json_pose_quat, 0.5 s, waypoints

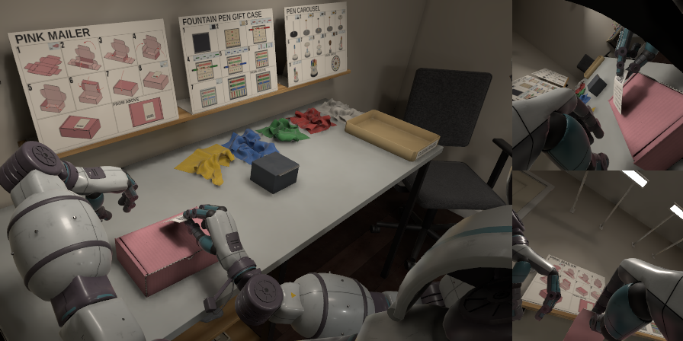R 704 43 146, 96 -2 -27, 26 -27 93, 0, tips 22 49 152, 25 65 155, 9 56 78. L 848 152 139, 25 -27 -93, 12 96 -24, 25, tips 21 -35 153, 30 -81 155, 6 -81 154. Base. Camera 109 525 763, 55 -65 -52, -72 -69 10
{"right": {"position": [0.704, 0.043, 0.146], "rotation": [0.371, 0.640, 0.476, 0.476], "gripper": 0.000, "thumb": [0.022, 0.049, 0.152], "index": [0.025, 0.065, 0.155], "middle": [0.009, 0.056, 0.078]}, "left": {"position": [0.848, 0.152, 0.139], "rotation": [0.132, 0.046, 0.982, -0.129], "gripper": 0.025, "thumb": [0.021, -0.035, 0.153], "index": [0.030, -0.081, 0.155], "middle": [0.006, -0.081, 0.154]}, "base": [0.000, 0.000, 0.000]}

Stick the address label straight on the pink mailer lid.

{"right": {"position": [0.707, 0.047, 0.138], "rotation": [0.380, 0.644, 0.474, 0.466], "thumb": [0.024, 0.058, 0.150], "index": [0.027, 0.057, 0.152]}, "left": {"position": [0.839, 0.132, 0.141], "rotation": [0.109, 0.046, 0.987, -0.110], "thumb": [0.021, -0.034, 0.153], "middle": [0.006, -0.080, 0.154]}}
